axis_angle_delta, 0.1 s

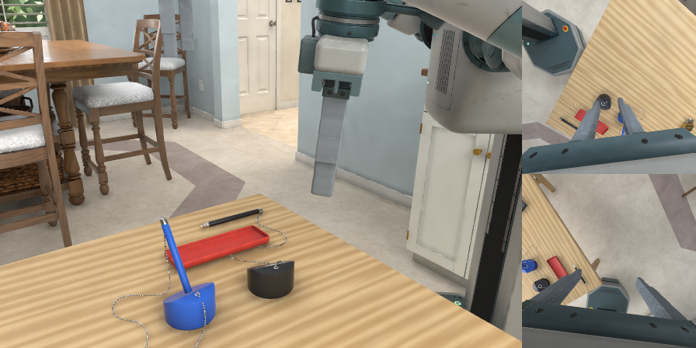R 676 83 312, 0 0 -100, 0 -100 0, 128. L 397 506 201, 8 -9 -99, 15 99 -8, 42. Camera 432 1013 394, 8 -93 -36, -100 -8 -1

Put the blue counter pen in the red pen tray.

right position: 0.0 0.0 0.0; rotation: 0.73 -0.66 -0.17 0.1
left position: 4.6 1.4 -1.8; rotation: -0.34 -0.60 -0.73 13.1
